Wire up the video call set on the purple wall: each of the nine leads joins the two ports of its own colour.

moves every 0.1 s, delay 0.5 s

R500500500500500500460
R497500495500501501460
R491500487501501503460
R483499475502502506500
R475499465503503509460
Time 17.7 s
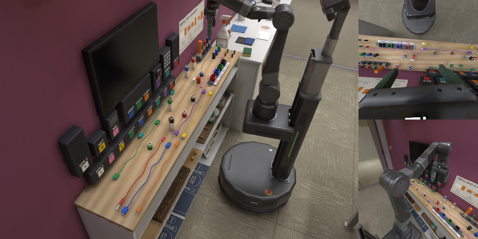C542 R545682633500600500473500404110e627647598

R471503459503504511460
R470510458503504511473
R473521462503504510500
R476533468502503508500
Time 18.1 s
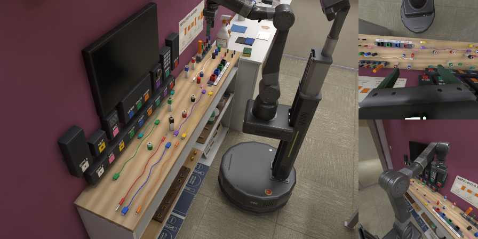C542 R542682629497600501472500404091e627647598

R481541474502502507500
R485547480502502506500
R488550482501502505500
R488550484501502505500
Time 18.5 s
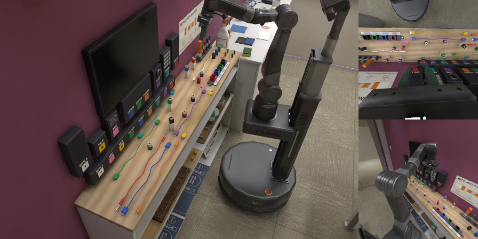C542 R529685612483598507467501406034e629647597

R488550484501501505500
R488549484501501504500
R488550483502502504500
R488550483502502504500
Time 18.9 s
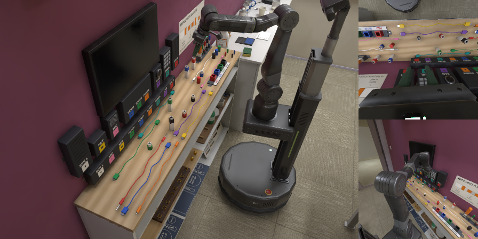C542 R521703601474596511463501407034e629647596

R489548483501501504500
R489546484501501504500
R491539487501501504500
R494529491501501503500
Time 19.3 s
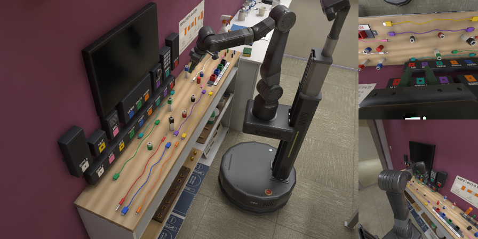C542 R516724594469594514461500408034e624648595

R497517495
R499507498500500501500
hold
hold
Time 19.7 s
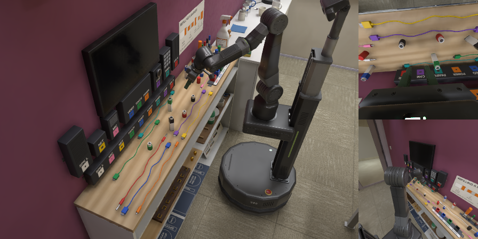C542 R511745587464592517459500409034e614649590

hold
hold
hold
R501498501
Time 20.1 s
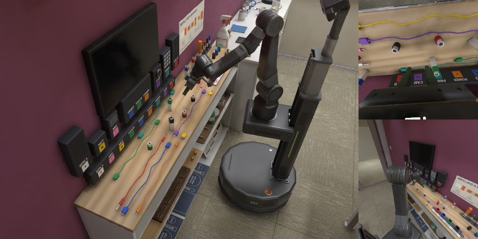C542 R509752585462591518458500409034e609650588

hold
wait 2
R501498501
R501493501e500493500
R501486500e499486500
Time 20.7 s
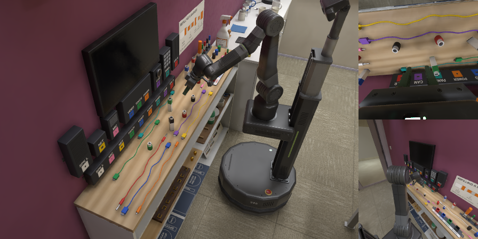C542 R509751585462591518458500409034e609650588

R500480500e500480500
R501476500e501479500
R501473501e502478501
R501475501e502478501
R500478501e500479500
R500479500e499479500
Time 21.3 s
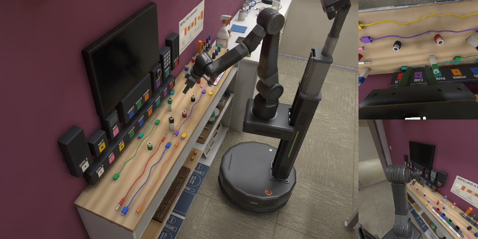C542 R509748585461591518458500409034e609647588

R501479500e499479500
R501479500e500479500
R501480501e500480500
R501480501e499480500
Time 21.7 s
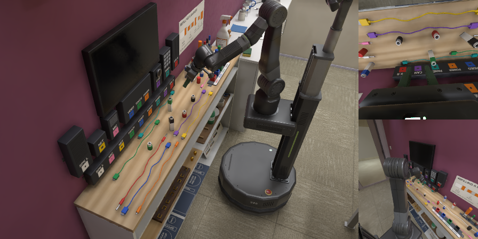C542 R509737585461591518458500409034e610638588

R501479501e500479500
R500478500e500479500
R500480500e499480500
R501483500e498480499
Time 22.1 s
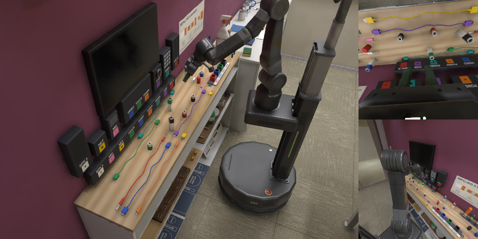C542 R509728585462591518458500409034e610629588

R501487501e497481499
R501493501
hold
hold
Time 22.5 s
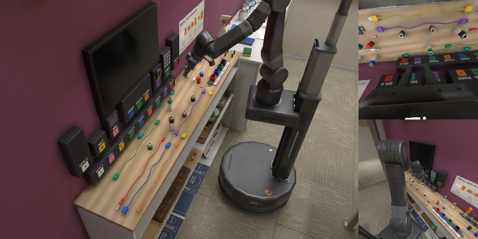C542 R509719585462591518458500409034e610620588

hold
hold
hold
B494505500
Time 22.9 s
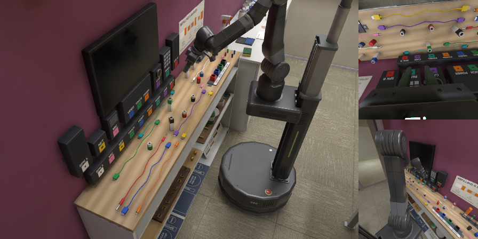C542 R509714585462591518458500409034e609613588

B484514500
B474522500
B472523500
B479517500
B491507500
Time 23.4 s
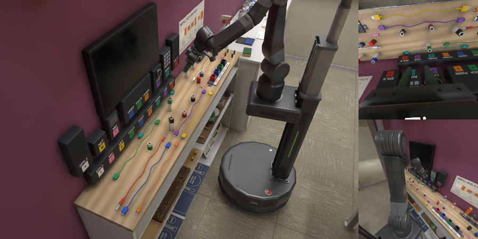C542 R509714585462591518458500409034e609613588

hold
hold
hold
R501499498
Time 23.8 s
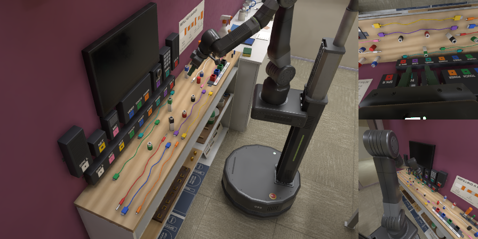C542 R517714575461591518458500409034e616613578

hold
hold
hold
R495503493500500500495
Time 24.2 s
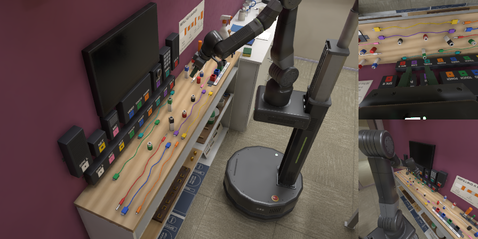C542 R518714574462591518458500409034e618613576

R489508485
R481514475
R475518468
R472521464
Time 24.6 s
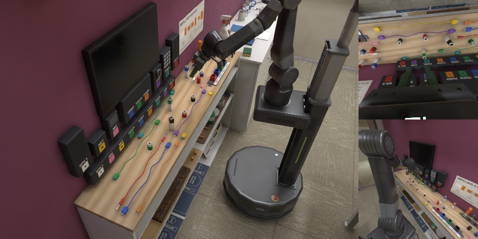C542 R518714573462591518458500409034e617613576

R471523464
R471524464
R472525463
R472525463
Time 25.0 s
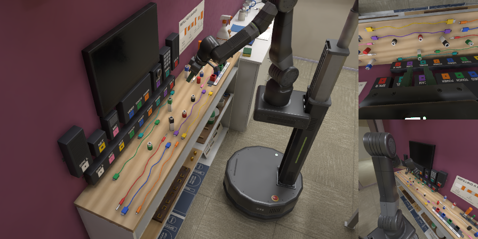C542 R512718565462591518458500409029e611615572

R472524464
R472524464
R472524463
R472524464
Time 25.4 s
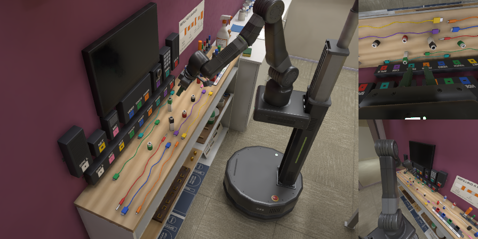C542 R499729549462591518458500409029e596623562

R472524464
R472524464
R472525464
R474524465
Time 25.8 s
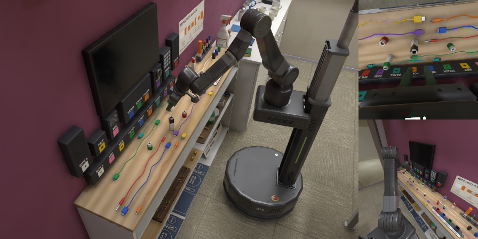C542 R488738535462591518458500409029e582634550

R476523468
R481518475
R487512482
R494505491
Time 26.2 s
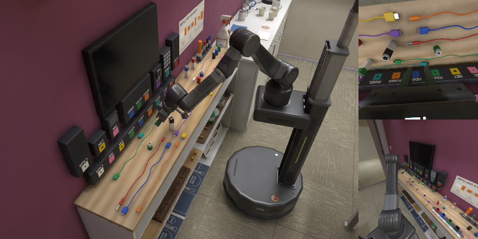C542 R473751517462591518458501409029e570650539

hold
hold
hold
hold
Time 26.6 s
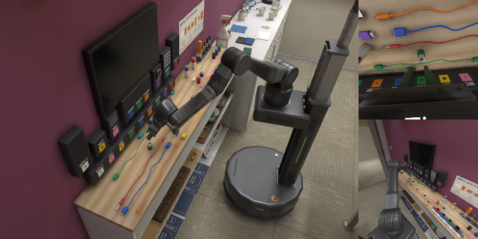C542 R464760505462591518458501409029e562668530

R499508501500501500500
R498516502
R499520502
R500516501
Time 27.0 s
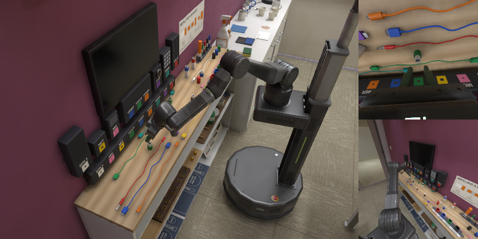C542 R462761503462591518458500409029e561671528

R501510501
hold
hold
R502498500500500500497
hold
